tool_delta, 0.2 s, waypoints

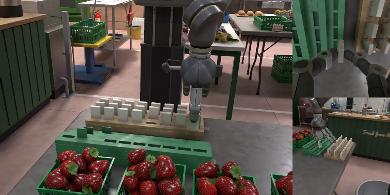R 151 372 787, 0 100 6, 18 -6 98, 10, tips 0 -19 176, 30 120 162, 0 15 178, -30 119 162. Base. Camera 500, 1 38 92, 100 -2 0

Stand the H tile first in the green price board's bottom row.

R479486527501499500498t500501500i500503497m500498499r500503497 B500500500
